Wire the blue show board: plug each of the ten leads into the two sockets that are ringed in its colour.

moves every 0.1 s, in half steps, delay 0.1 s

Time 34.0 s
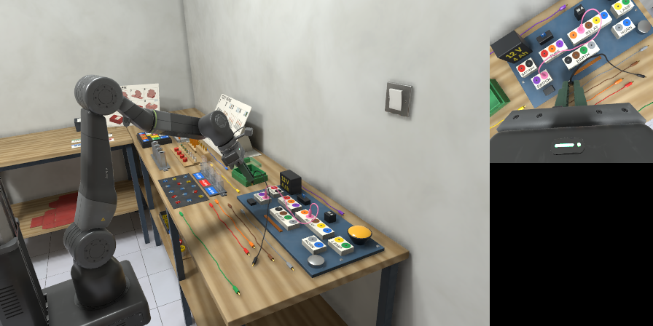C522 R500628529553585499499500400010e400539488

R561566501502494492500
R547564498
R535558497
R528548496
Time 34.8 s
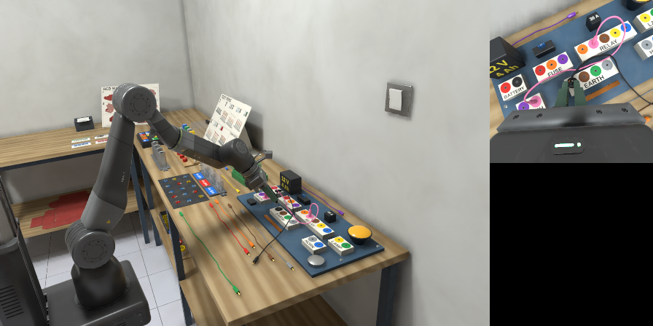C522 R518649530557582502503500400010e418547497

hold
hold
hold
hold
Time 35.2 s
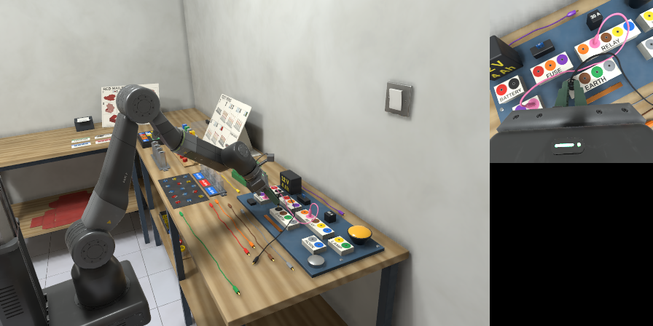C522 R518651530557582502503500400010e419548498

R500502498
R501506496
R501510496
R498512498
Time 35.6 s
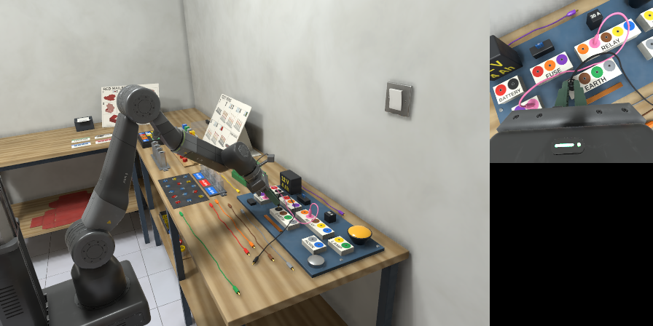C522 R519652529557582502503500400010e419548498

R498516500
R498520500
R498526500
R498530500
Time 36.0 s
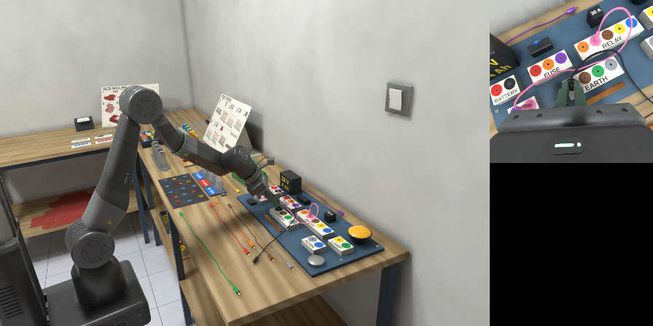C522 R519654529558581502503500400010e421549499

R498526498
R498522498
R498512498
R498504498
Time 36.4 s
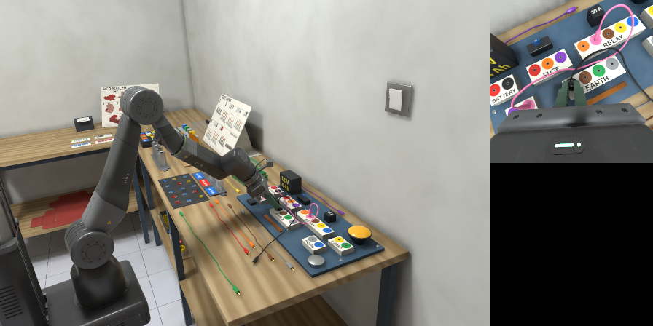C522 R519655529559581502503501400010e421549499

R498502498
hold
hold
R498498500500500500500
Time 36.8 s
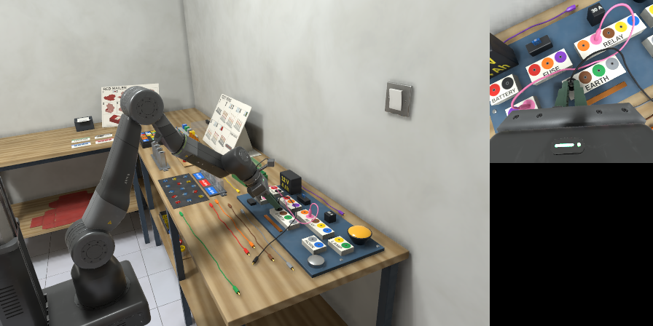C522 R519655529558582502503500400010e421549499

hold
hold
hold
R498498500500500500510
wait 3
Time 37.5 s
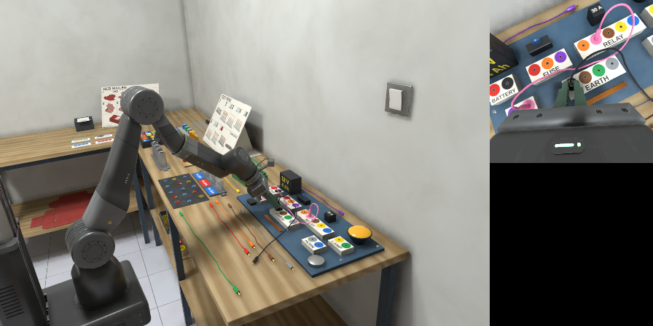C522 R519655529558582502503500400010e421549499

hold
hold
R494492499
R480472500500500502500
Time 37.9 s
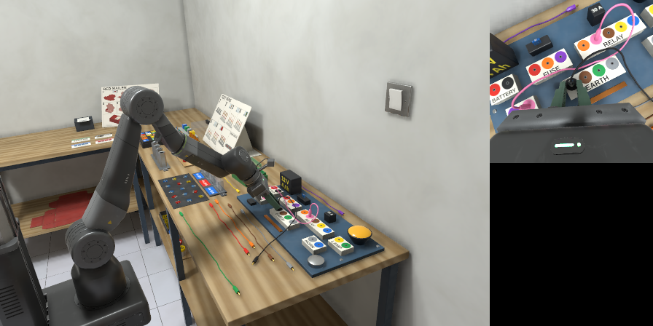C522 R518655529558582502503500400020e421549499

R461446500499500504500
R443420498498498508500
R433408490499496514500
R431406479498490526500
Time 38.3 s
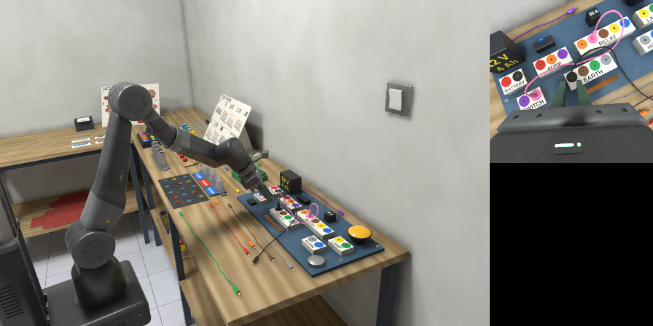C522 R510642529554584502504500400020e407542492

R440422463496480536500
R461456445493464541500
R480488430490454545500
R494508423486450544500
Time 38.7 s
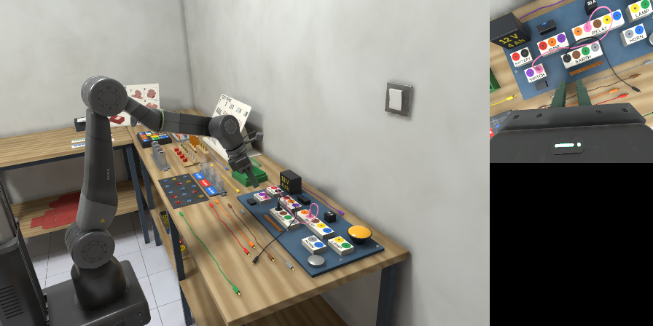C522 R499629520531595506523499403020e403539484

R501516420483448543500
R501518420479448541500
R503518419476450538500
R501518418472450535500
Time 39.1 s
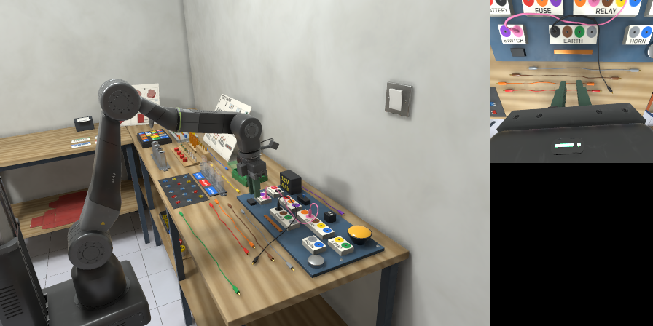C522 R499632504499600499557500418020e416543485

R501522420469450532500
R500524422465452529500
R502532425459456528500
R500544433455466527500
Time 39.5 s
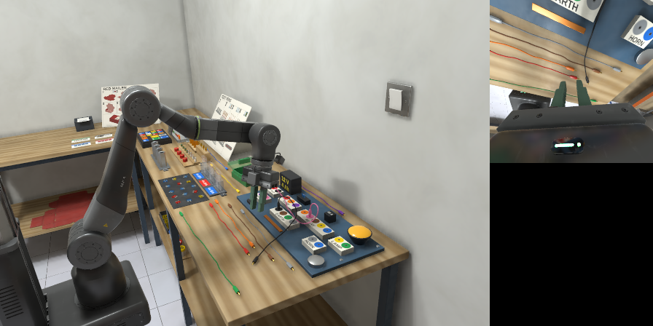C522 R499637487481594473583500444020e427549488

R500554445454476525500
R499554457457486521500
R498548469464492517500
R498538479473496513500
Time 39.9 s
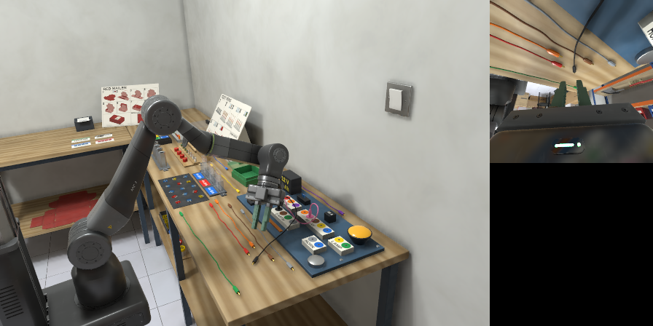C522 R500648476472576442590501457020e439559494

R499526485482498506500
R499512494491500502500
hold
R498498500
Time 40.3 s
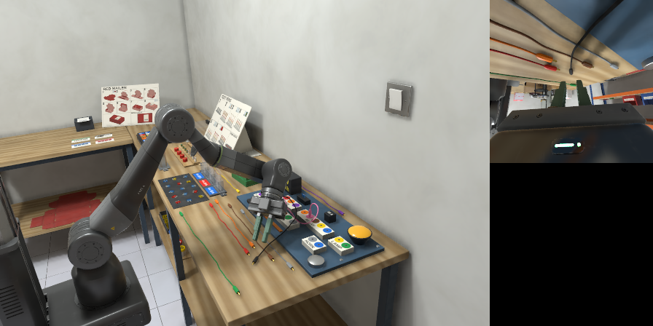C522 R500653474469568433591500458020e443563496

hold
R497504495498500500500
R491520484496500501500
R485534476495500503500
R485534474496500501500
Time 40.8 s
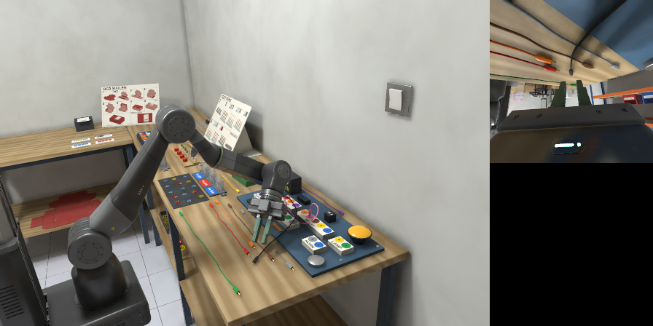C522 R499656472469566432591500458020e445564496

R488528479496500501500
R490524481
R493520486
R494514489
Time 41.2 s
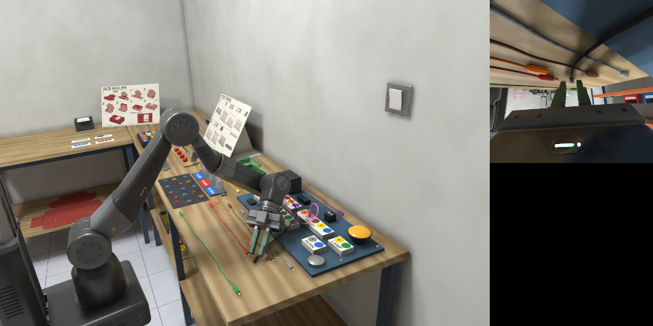C522 R497662467468564430591500458020e447566495

R495508493
hold
R497502497
hold
hold
R497502497500500500480
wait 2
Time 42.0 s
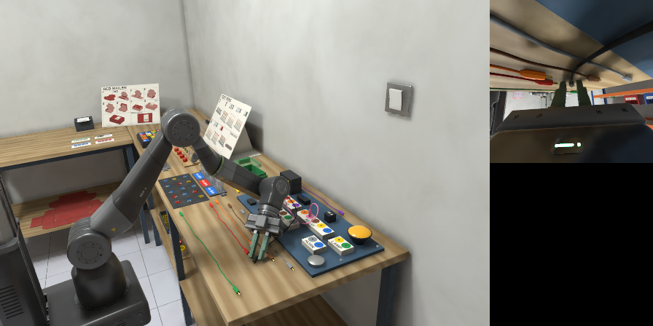C522 R496664466468564430591500458020e447566495

hold
hold
hold
R498496502505502497500
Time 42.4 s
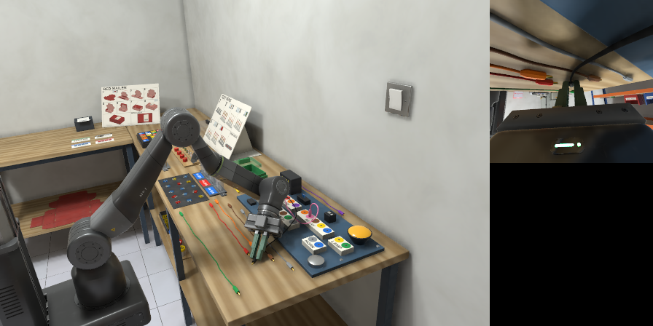C522 R496664466468564430591500458010e447566495

R498478508516504493500
R499458524530506486500
R499440551546512477500
R502434578553520470500
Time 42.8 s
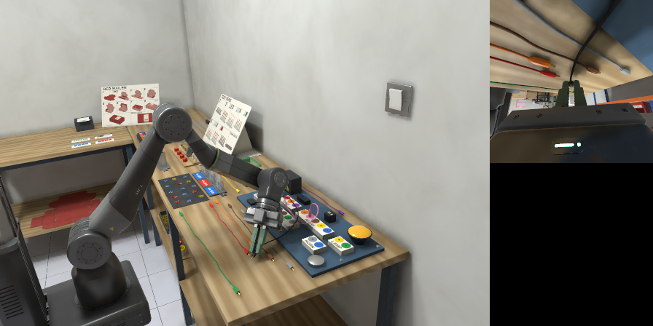C522 R496656472472580447589500453009e438557491

R505440603552528468500
R505450622547532469500
R503452629544532468500
R503454628542532466500
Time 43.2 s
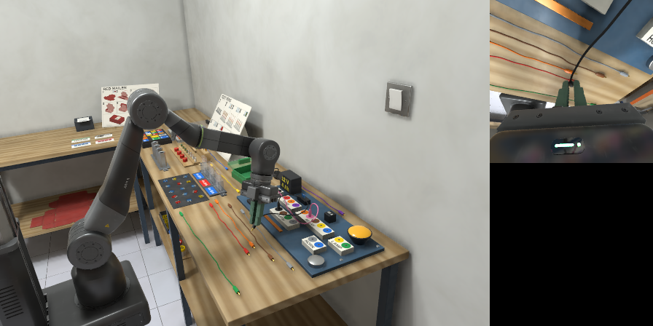C522 R497645496486597483576500436009e424548488

R503456628539534463500
R503456628537534461500
R503456628533534460500
R502458625531532460500
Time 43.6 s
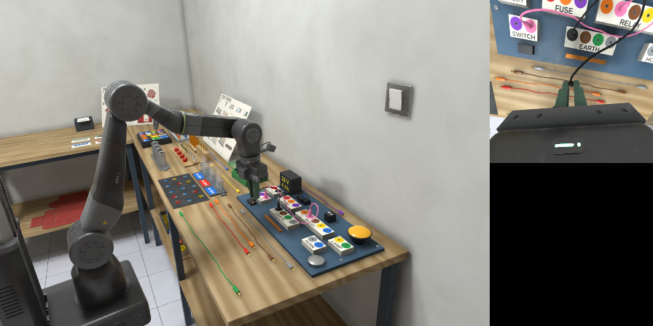C522 R499635523513599509558500419009e411542488

R504460626528532457500
R509464622524532454500
R517474620520532455500
R528494608517526461500
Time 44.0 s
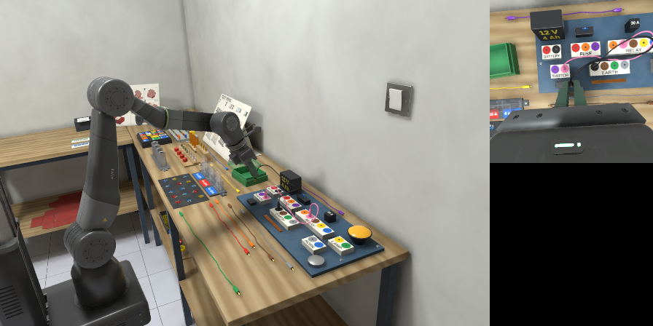C522 R501628548546587518537499407009e403540493

R543526587512516472500
R555550559508508483500
R556560536504504493500
R549560521501502496500
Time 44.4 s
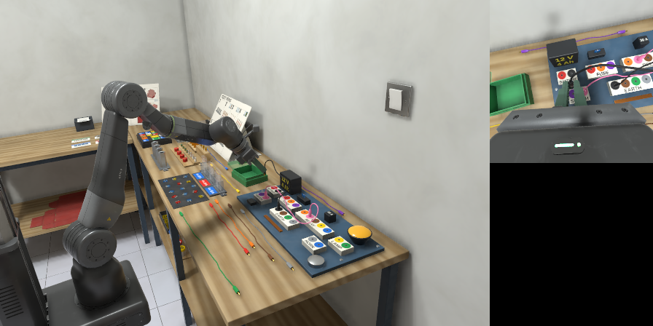C522 R511636562559579518529501404009e411547504

R540556513
R533548509
R525540505
R520532504
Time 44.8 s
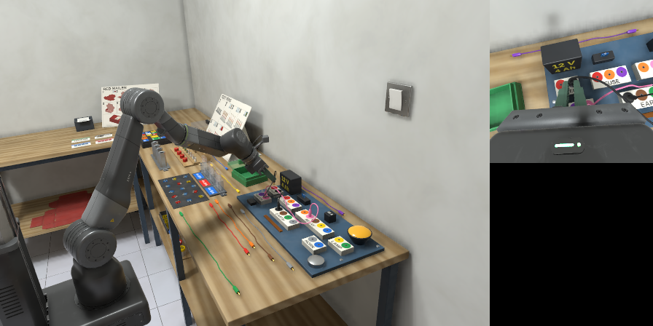C522 R519647565560578518529500404009e419553510

R514524503
R508516502
hold
hold
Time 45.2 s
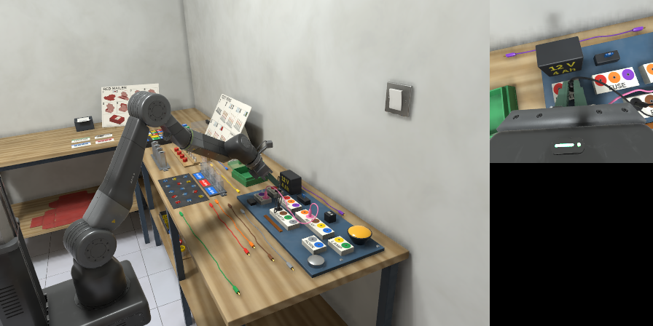C522 R521650566560578518529500404009e422555512

R498498498
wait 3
R498498498
hold
hold
R501502496
R501506496
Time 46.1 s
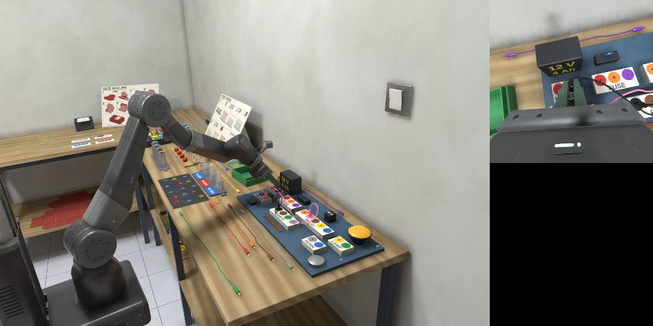C522 R521651565560578518529500404009e422555512

R501510496
R500512498
R498516500
R498520498
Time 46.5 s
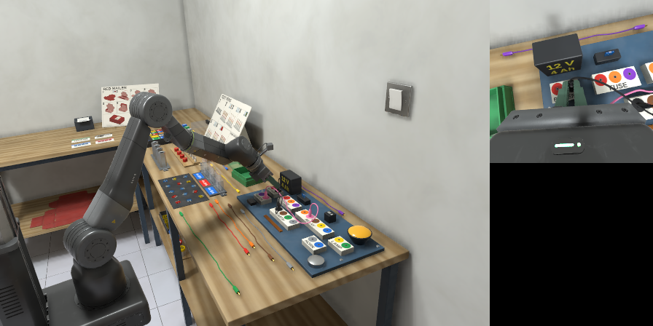C522 R521653565560578518529500404010e423556512

R498528498
R498534498
R498534498
R498526498
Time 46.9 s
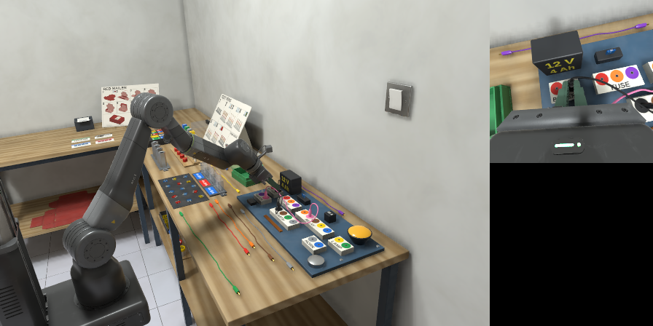C522 R521655565561577519529501404010e424557513

R498512498
R498502498
hold
R498500498
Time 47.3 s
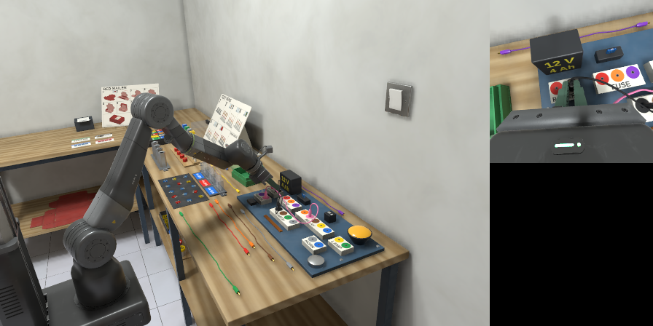C522 R521655565560578518529500404010e424557513

hold
hold
R498500498500500500510
hold
hold
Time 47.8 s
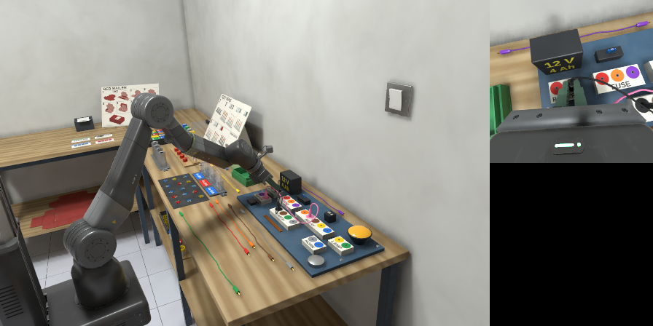C522 R521655565560578518529500404010e424557513

hold
hold
hold
R491486496
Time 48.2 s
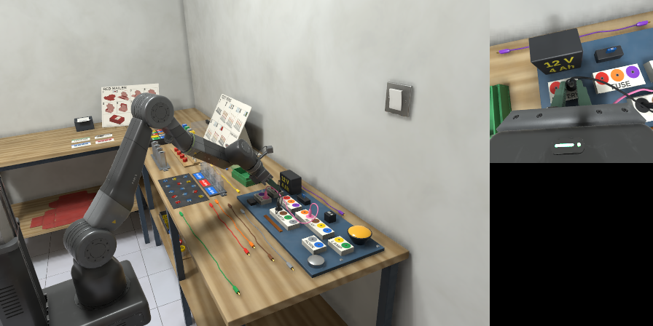C522 R521655565560578518529500404020e424557513

R475466493500500502500
R453440488499500506500
R434418482496502507500
R420408475495506515500
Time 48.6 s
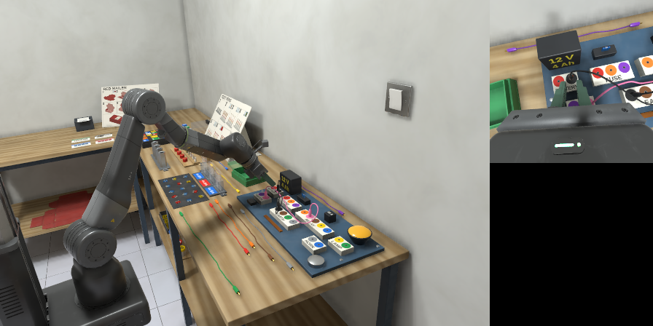C522 R513644563558580517528500404020e415550507

R411412469493512525500
R405434467493524533500
R403464465493538541500
R404490463496550546500
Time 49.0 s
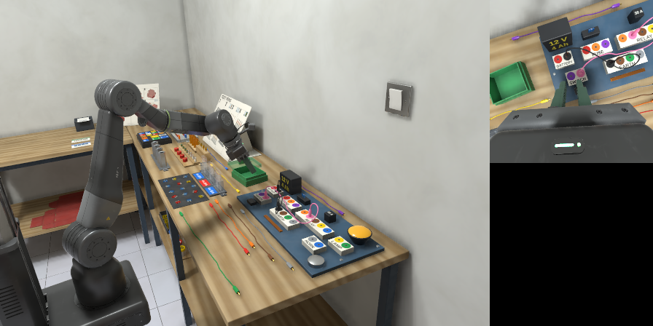C522 R493630556540591505512501401020e403542499

R409506464501554545500
R411512465503556544500
R413514465507556544500
R413514465511556543500
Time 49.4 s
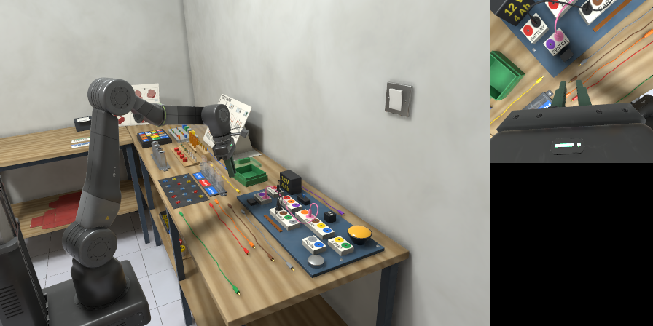C522 R474632549510600498472501404020e401541497

R415516466516556540500
R415516466520556539500
R413516465525554536500
R415518466529554535500
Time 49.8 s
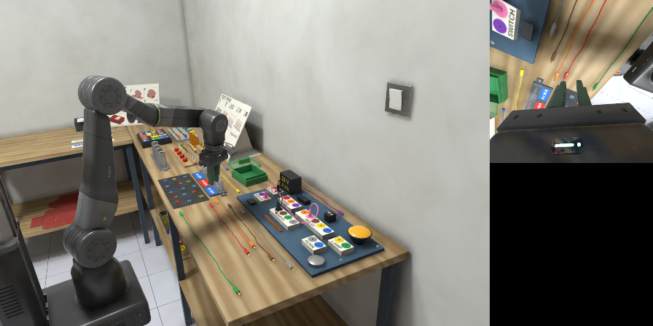C522 R456636542484598514437501423020e396538487

R416522464532552533500
R421532467538544535500
R429546470544532534500
R441554477545520530500
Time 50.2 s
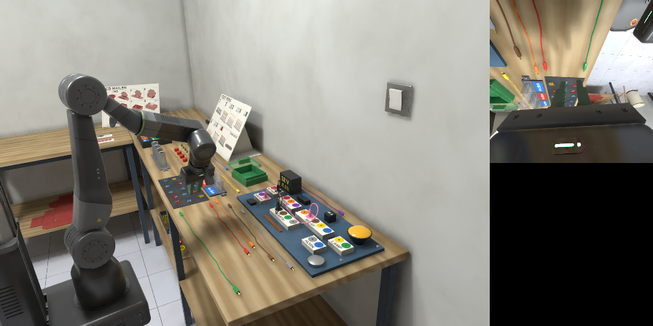C522 R440643535471583547415500447020e390535478

R457552483540510525500
R470544487533504519500
R479532491526502514500
R487520495516500510500
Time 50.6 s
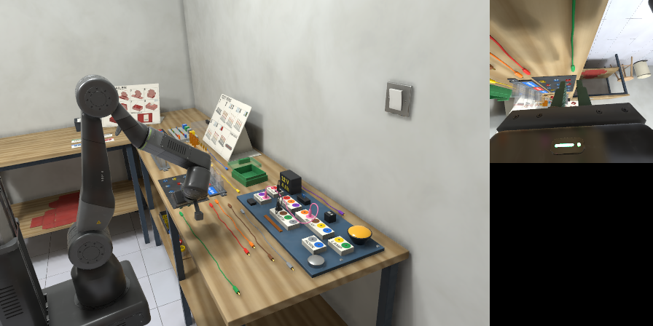C522 R433652533463564567413500452020e402538479

hold
hold
hold
hold
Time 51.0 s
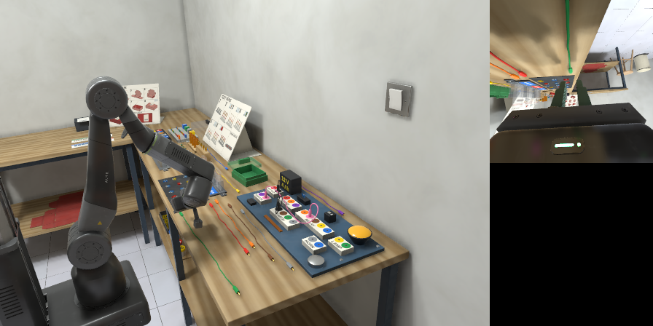C522 R432653532461561569413500451020e405538480

R494516511502502500500
R487530524503504503500
R484534527503504503500
R487530524504502501500
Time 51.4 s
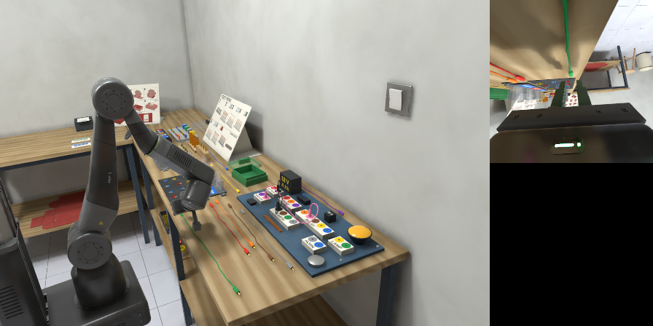C522 R430658536462559571412500453020e409540483

R490526518
R491520514502502500500
R492514510
R494510507
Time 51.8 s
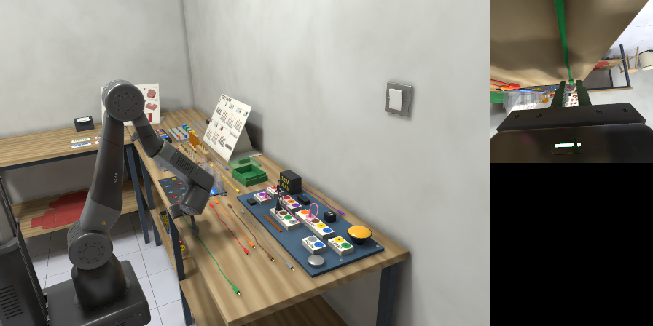C522 R428663540462558572411500454020e413543486

hold
hold
R498502502500500500480
hold
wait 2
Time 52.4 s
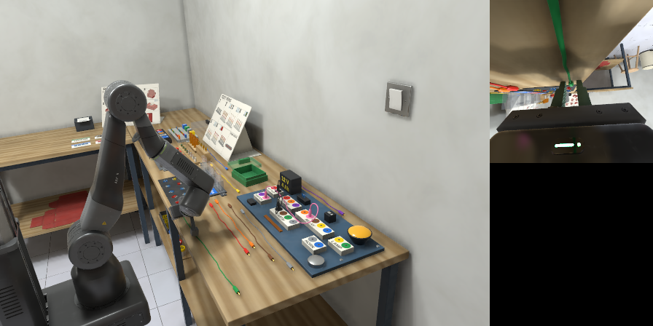C522 R428663540462558572411500454017e414543487

hold
hold
R500498500498498500500
R505484497487496493500
R512464492474492486500
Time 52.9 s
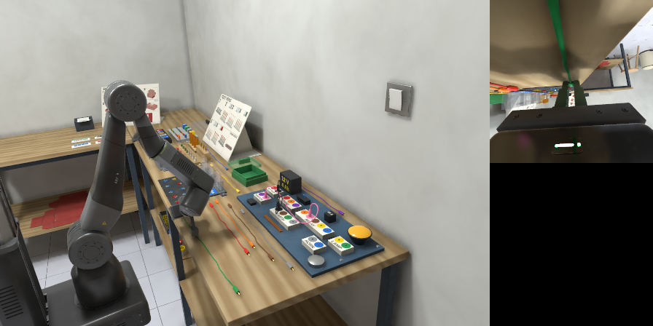C522 R428663540462559571412499453010e411542486

R528446483462482478500
R548438476455470470500
R572442468456460466500
R586452463460452465500
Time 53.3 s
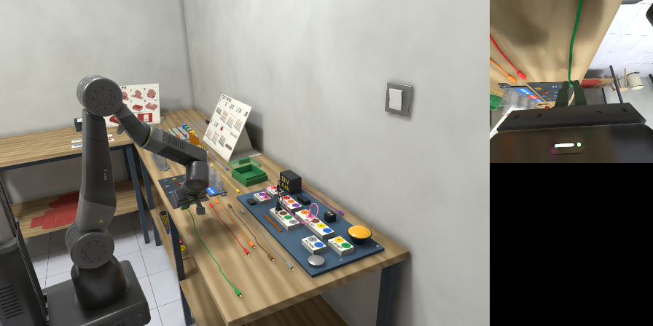C522 R436652536465582546421500439010e396537482

R593460458467448464500
R593462456471444463500
R594462455475444462500
R594462455478444460500
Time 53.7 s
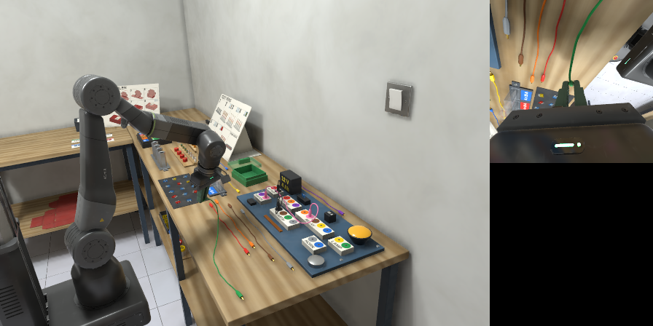C522 R455643528478597513449500414010e397537484

R594462455483444457500
R596462455487444454500
R596462455494444454500
R594462455497444454500
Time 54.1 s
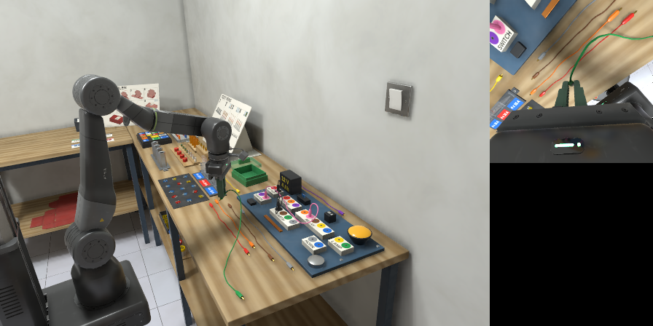C522 R475635519507600499487500401010e395537482

R594464455501444455500
R596466455506444454500
R599474460511444457500
R599486466513448460500
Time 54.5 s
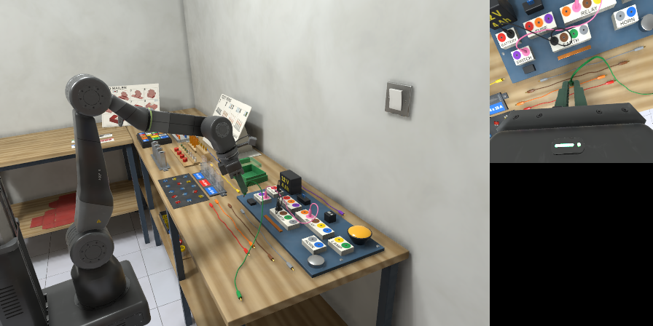C522 R495627510537592511528501404010e394536477

R596516484511462468500
R585544504509476479500
R568562519504486491500
R551566521503494497500
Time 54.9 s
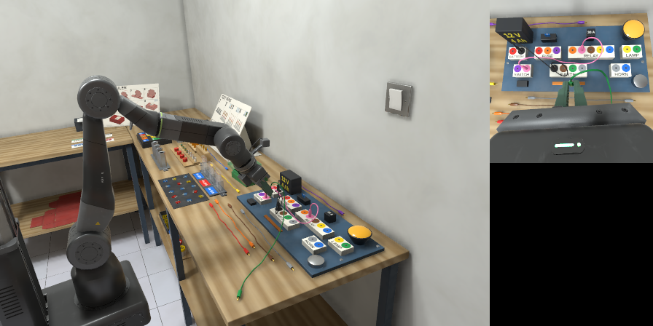C522 R515632508549583529551500414010e408539479

R537560520
R529554518
R521544515
R516536512
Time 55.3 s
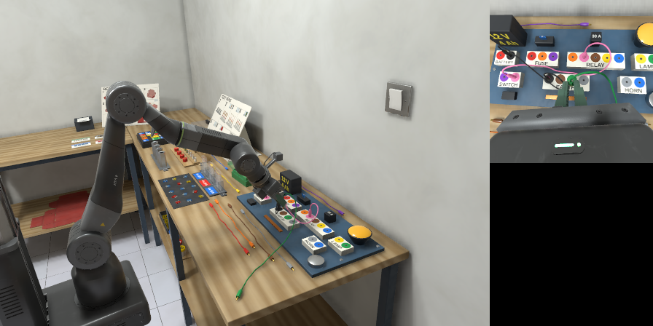C522 R523645512549582530552500415010e419544484

R511526506
R507520506
R502510502
hold
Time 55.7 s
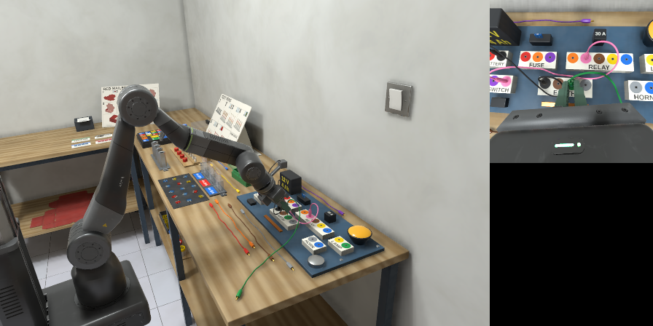C522 R525650514549582530552500415010e423546485

R498498500
hold
hold
hold
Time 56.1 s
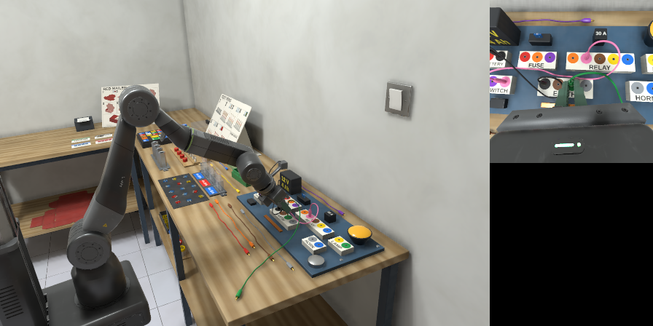C522 R525650514549582530552500415010e423546485

hold
hold
hold
hold
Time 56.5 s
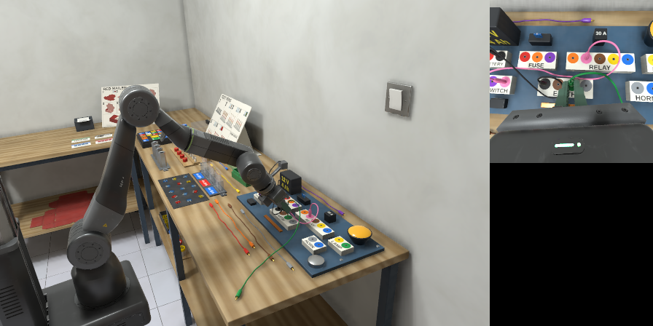C522 R525650514549582530552500415010e423546485

hold
hold
hold
hold
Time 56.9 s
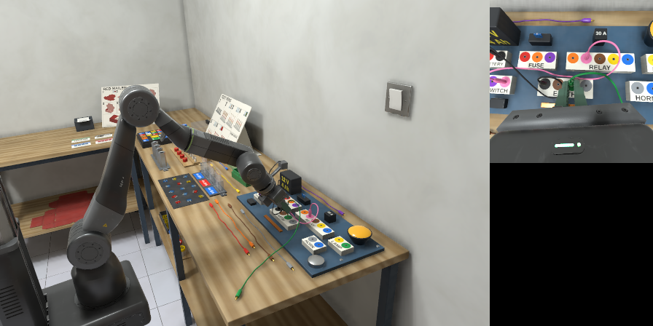C522 R525650514549582530552500415010e423546485

hold
hold
hold
hold
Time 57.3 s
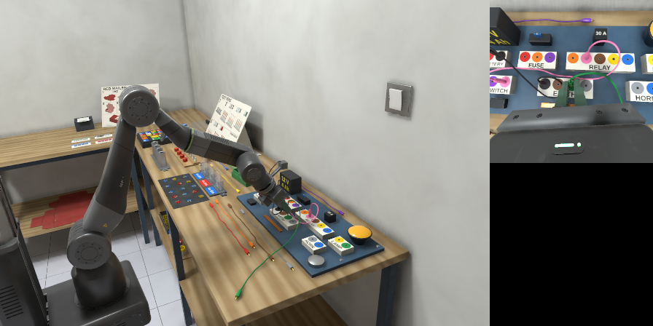C522 R525650514549582530552500415010e423546485

hold
hold
hold
hold
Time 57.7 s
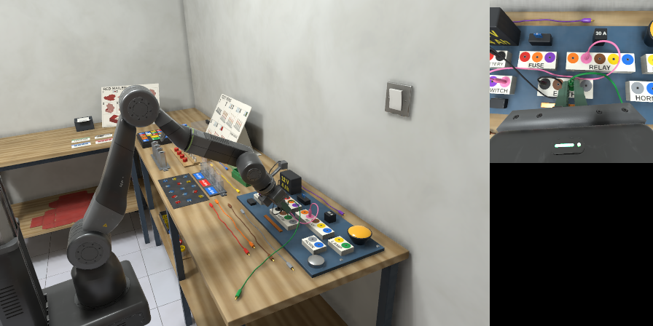C522 R525650514549582530552500415010e423546485

R498502500
R500508500
R500510500
R498510500
